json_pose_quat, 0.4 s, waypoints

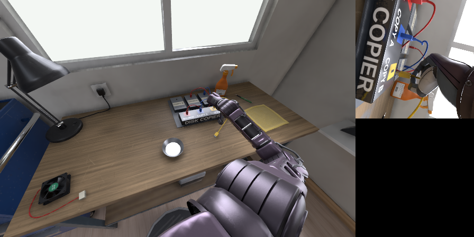R 414 -572 93, 29 -81 -51, 96 28 10, 0, tips 14 28 90, 16 40 91, 5 38 53, -9 36 47, -19 35 43. Base. Head -39 46. Camera 113 -54 524, 54 -43 -72, -62 -78 0
{"arm": {"position": [0.414, -0.572, 0.093], "rotation": [0.420, 0.541, 0.680, -0.263], "gripper": 0.000, "thumb": [0.014, 0.028, 0.090], "index": [0.016, 0.040, 0.091], "middle": [0.005, 0.038, 0.053], "ring": [-0.009, 0.036, 0.047], "little": [-0.019, 0.035, 0.043]}, "base": [0.000, 0.000, 0.000], "head": [-0.674, 0.801]}

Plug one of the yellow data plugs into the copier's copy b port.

{"arm": {"position": [0.414, -0.575, 0.087], "rotation": [0.425, 0.569, 0.660, -0.244], "thumb": [0.015, 0.038, 0.086], "index": [0.018, 0.032, 0.085], "middle": [0.005, 0.038, 0.054], "ring": [-0.009, 0.036, 0.048], "little": [-0.018, 0.035, 0.043]}}
